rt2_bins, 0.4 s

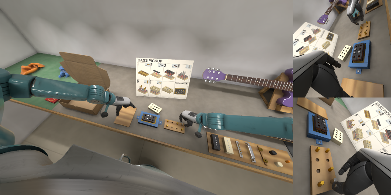R 443 -131 870, 0 0 -100, 70 72 0, 11, tips 15 28 124, 16 66 126, 6 43 74. L 393 233 934, 1 0 -100, -71 70 0, 68, tips 15 10 124, 15 -103 125, 6 -43 74. Base. Head 16 50. Camera 113 21 1455, 61 18 -77, 27 -96 0

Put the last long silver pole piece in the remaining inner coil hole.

0 128 128 117 128 128 126 246 128 131 128 128 123 129 128 128 128 128 128 128 128 128 128 74 128 128 128 128 128 128 128 128 128 128 128 128 128 128
